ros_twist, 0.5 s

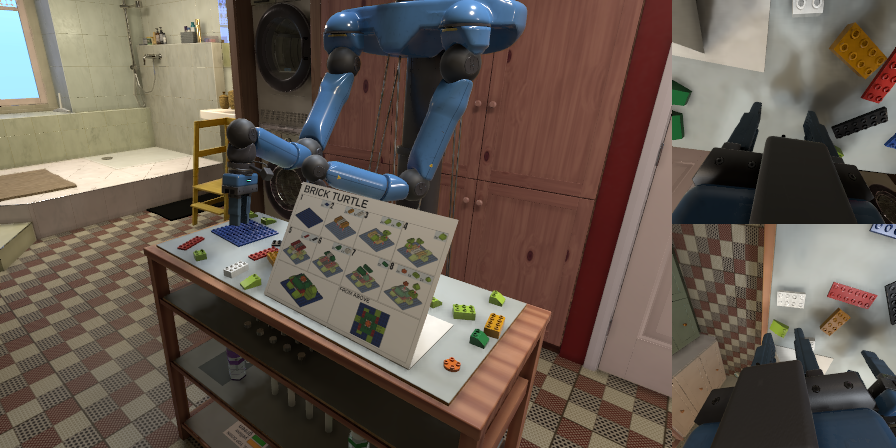R 655 -93 168, 17 4 -98, -93 -33 -17, 30. L 461 3 63, 0 0 -100, 0 -100 0, 62. Base. Camera 1264 765 554, -71 -61 -36, -65 76 0

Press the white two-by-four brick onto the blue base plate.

right_twist: {linear: {x: 0.019, y: -0.023, z: -0.147}, angular: {x: -0.25, y: 0.18, z: 1.87}}
right_gripper: {position: 0.030}
left_twist: {linear: {x: 0.000, y: 0.000, z: 0.000}, angular: {x: 0.00, y: 0.00, z: 0.00}}
left_gripper: {position: 0.062}
cmd_vel: {linear: {x: 0.000, y: 0.000}, angular: {z: 0.000}}
